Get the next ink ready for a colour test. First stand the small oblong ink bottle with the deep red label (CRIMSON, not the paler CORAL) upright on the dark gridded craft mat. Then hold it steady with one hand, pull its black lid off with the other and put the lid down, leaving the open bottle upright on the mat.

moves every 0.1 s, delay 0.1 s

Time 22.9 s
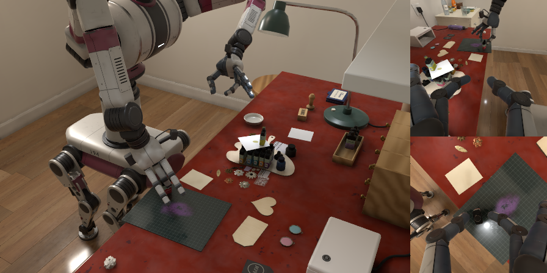C533 R469681470540591514538497408034t500474645i523603629m500525647r477603629e426556490 L510654553468542415408507538029t500525645i523398629m500477646r477398629e549597672

R499511499506492486500
R499511499506492486500
R499510499505492486500
R499508499504494489500
R499506499503496493500
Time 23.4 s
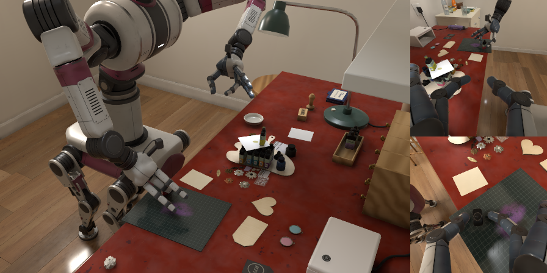C533 R469687470558576530551494414034t500474645i523603629m500525647r477603629e409571476 L510654553468542415408507538029t500525645i523398629m500477646r477398629e549597672

hold
hold
hold
R499501501500500499500t500502500m500498500 L497501494
Rt500510500m500490500 L492501485
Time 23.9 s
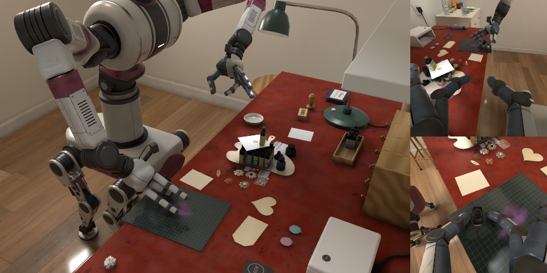C533 R469688470562571534554493416034t500474645i523603629m500525647r477603629e406575473 L510654553468542415408507538029t500525645i523398629m500477646r477398629e549597672

R499501501t500512500m500488500 L486502473
R499501501t500506500m500494500 L482503464
Rt500508497i500498502m500490496r500498502 L479504458
Rt500503500i500501500m500497500r500501500 L477504455e503523451
Rt500506498i500499501m500491497r500499501 L476503455e499522450
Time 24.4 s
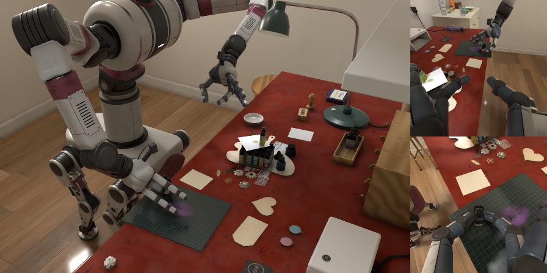C533 R468689470562571534554493416015t500483645i523602629m500515646r477602629e405576473 L502656538468543415408507538029t500525645i523398629m500477646r477398629e552604655

Rt500513495i500495504m500481492r500495504 L477503455e495518450
Rt500519491i500493506m500471484r500493506 L477505455e492516451
Rt500517492i500493506m500474487r500493506 L477506456e489516453
Rt500516493i500495504m500476488r500495504 L479509459
Ri500496503m500477489r500496503 L480513462
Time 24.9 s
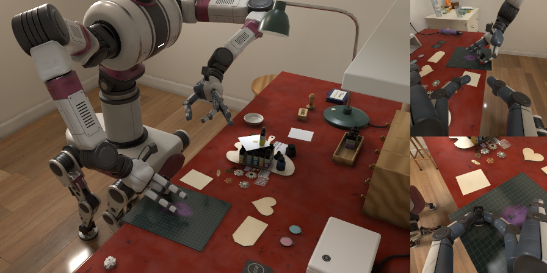C533 R468689470562571534554493416010t500485644i523594636m500513645r477594636e405576473 L490658513468542415408507538029t500525645i523398629m500477646r477398629e549613628

Rt500515494i500496502r500496502 L481517464
Ri500497502m500478490r500497502 L483520465
L483522466
Rt500514494i500496503m500479490r500496503 L483521467
Ri500497502r500497502 L484520468
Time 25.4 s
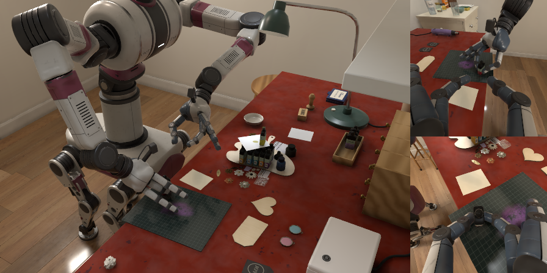C533 R468689470562571534554493416010t500485644i523589640m500513646r477589640e405576473 L480667494468542415408507538029t500525645i523398629m500477646r477398629e539622608

Rt500513495i500499501m500479491r500499501 L485519470500500500500
R500501500i500501499m500480491r500501499 L488515477
L493510485
R500500500t500512495 L497505493
Ri500499501m500481491r500499501
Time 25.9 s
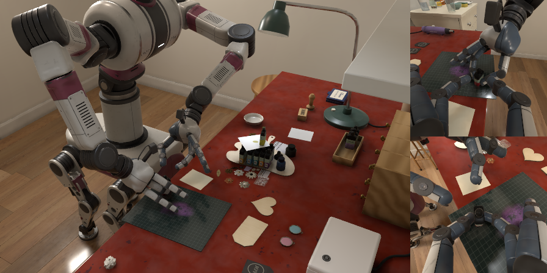C533 R468689470562571534554493416010t500485644i523587641m500513646r477587641e405576473 L473676480468542415408506539029t500525645i523398629m500477646r477398629e529628596

Ri500497502m500482492r500497502
hold
Rt500511495i500501500r500501500 Lt500498500m500502500
Ri500501499r500501499 L499501497t500497499i500500501m500505499r500500501
L498503493t500498500i500499500m500502500r500499500
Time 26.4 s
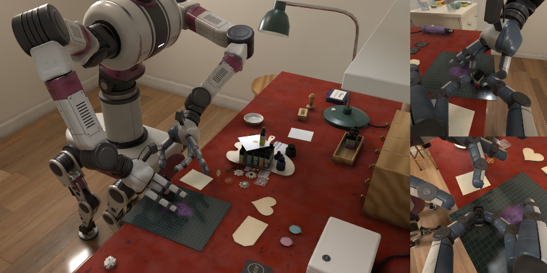C533 R468689470562571534554493416010t500485644i523586642m500513646r477586642e405576473 L472676480468542415408507538029t500525645i523398629m500478646r477398629e529628595

Ri500501499r500501499 L496505489t500497499i500501501m500504499r500501501
L495506487t500492498i500503503m500512496r500503503
L496506489t500499500i500500499m500502500r500500499
L496505491t500495499i500502502m500508498r500502502
L498503493t500502502i500498498m500494503r500498498
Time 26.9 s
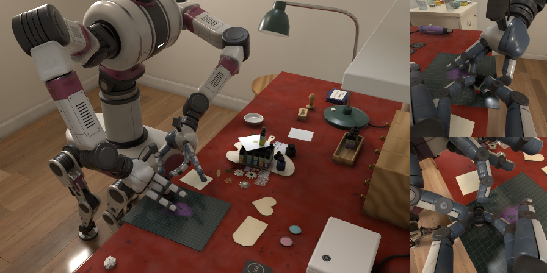C533 R468689470562571534554493416010t500485644i523583643m500513646r477583643e405576473 L471679474468542415408507538014t500519643i523399631m500487644r477399631e524629591

L498502495
hold
Li500498498r500498498
L500500500t500496500i500498498m500504500r500498498
Lt500494500m500505500
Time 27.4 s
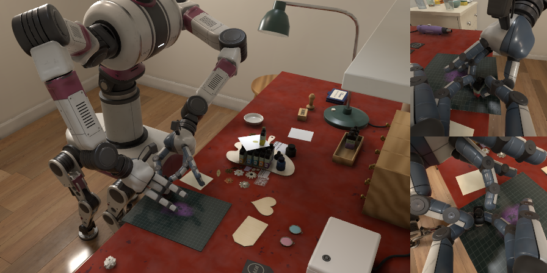C533 R468689470562571534554493416010t500485644i523584643m500513646r477584643e405576473 L470680472468542415408507538022t500521645i523400631m500481647r477400631e522629589

Lm500505500
Lt500495500m500505500
Lt500499500i500497497m500505500r500497497
Lm500505500
Rt500512495m500481491 Lt500495498m500506497
